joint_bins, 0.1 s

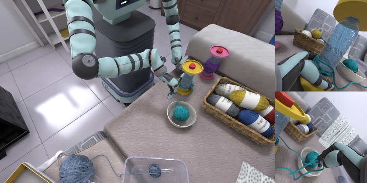R joints 71 48 -82 112 28 -89 124, 551 -102 135, 24 1 -97, 97 3 24, 0, tips 12 44 102, 19 37 104, 3 36 105. L joints 27 22 -40 72 46 20 49, 535 56 33, 36 -90 -26, -93 -37 0, 68, tips 13 1 105, 18 -80 105, 3 -80 105. Torso joints 83. Camera 734 -471 677, -46 37 -81, 67 74 -4

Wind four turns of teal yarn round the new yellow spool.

137 123 128 119 135 144 112 0 128 128 128 128 128 128 128 128 128 125 133 128 133 128 128 130 216 128 128 128 128 128 128 128 128 128 128
